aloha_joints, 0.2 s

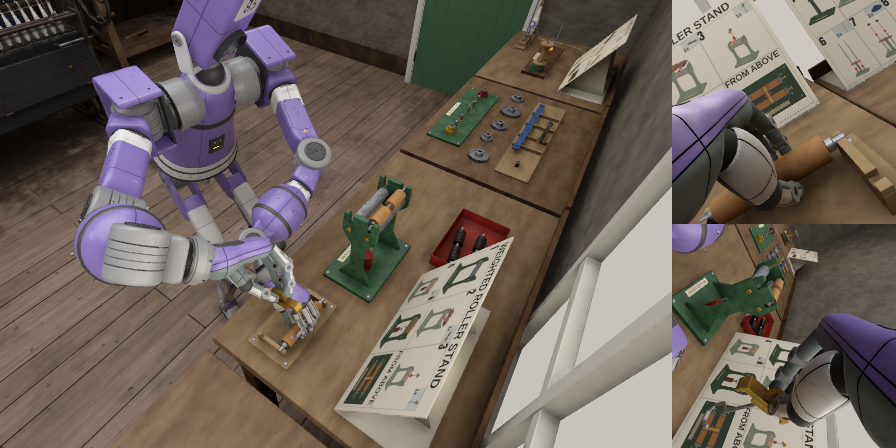R joints 112 37 -35 53 -81 92 87, 661 -239 316, 53 22 -82, -18 97 15, 4, tips 15 36 125, 22 54 126, 4 56 125, -12 49 122. L joints 97 -10 -92 64 8 -76 97, 619 -174 35, 39 -5 -92, -92 -12 -38, 22, tips 15 -27 125, 21 -66 126, 4 -63 126, -13 -63 122. Torso joints 380. Base. Camera 955 -413 835, -47 49 -73, 70 72 3
[1.691, -0.180, -1.600, 1.121, 0.135, -1.329, 1.688, 0.23, 0.015, -0.027, 0.125, 0.021, -0.066, 0.126, 0.004, -0.063, 0.126, -0.013, -0.063, 0.122, 1.953, 0.638, -0.610, 0.932, -1.420, 1.605, 1.520, 0.05, 0.015, 0.036, 0.125, 0.022, 0.054, 0.126, 0.004, 0.056, 0.125, -0.012, 0.049, 0.122, 0.380, 0.000, 0.000, 0.000]

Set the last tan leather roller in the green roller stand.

[1.691, -0.180, -1.600, 1.123, 0.135, -1.331, 1.689, 0.05, 0.017, -0.054, 0.116, 0.020, -0.051, 0.121, 0.005, -0.058, 0.123, -0.012, -0.060, 0.121, 1.953, 0.639, -0.609, 0.934, -1.419, 1.605, 1.522, 0.00, 0.017, 0.045, 0.122, 0.020, 0.045, 0.122, 0.004, 0.053, 0.124, -0.013, 0.049, 0.122, 0.380, 0.000, 0.000, 0.000]
